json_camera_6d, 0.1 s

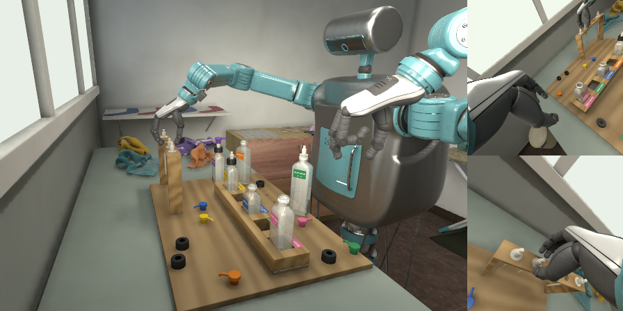R -202 -46 923, -2 96 28, -100 0 -8, 31, tips 15 24 124, 24 70 125, 6 69 125. L 210 -6 514, -2 88 47, 100 1 3, 25, tips 15 -19 124, 15 -74 125, 7 -44 74. Base. Camera 447, 2 -96 -28
{"right": {"position": [-0.202, -0.046, 0.923], "rotation": [0.077, 0.284, -0.956, -0.997, 0.003, -0.080], "gripper": 0.031, "thumb": [0.015, 0.024, 0.124], "index": [0.024, 0.070, 0.125], "middle": [0.006, 0.069, 0.125]}, "left": {"position": [0.210, -0.006, 0.514], "rotation": [-0.024, -0.473, 0.881, 0.999, 0.010, 0.032], "gripper": 0.025, "thumb": [0.015, -0.019, 0.124], "index": [0.015, -0.074, 0.125], "middle": [0.007, -0.044, 0.074]}, "base": [0.000, 0.000, 0.000]}

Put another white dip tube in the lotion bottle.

{"right": {"position": [-0.202, -0.041, 0.925], "rotation": [0.077, 0.284, -0.956, -0.997, 0.004, -0.079], "gripper": 0.024, "thumb": [0.015, 0.029, 0.124], "index": [0.024, 0.067, 0.125], "middle": [0.006, 0.067, 0.125]}, "left": {"position": [0.210, -0.006, 0.515], "rotation": [-0.024, -0.473, 0.881, 0.999, 0.010, 0.032], "gripper": 0.025, "thumb": [0.015, -0.018, 0.124], "index": [0.015, -0.074, 0.125], "middle": [0.007, -0.044, 0.074]}, "base": [0.000, 0.000, 0.000]}
